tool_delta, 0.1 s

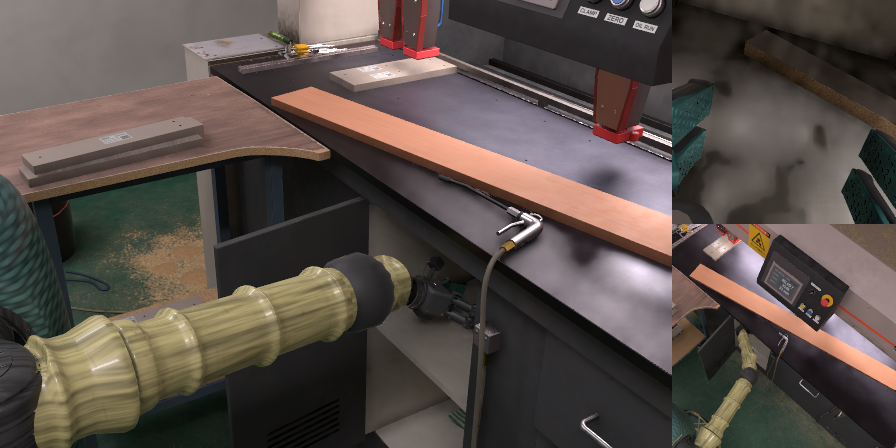R 294 961 1421, 84 44 31, 36 -3 -93, 98. Camera 1005, 0 47 88, 100 0 0

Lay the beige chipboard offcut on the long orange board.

R503504505
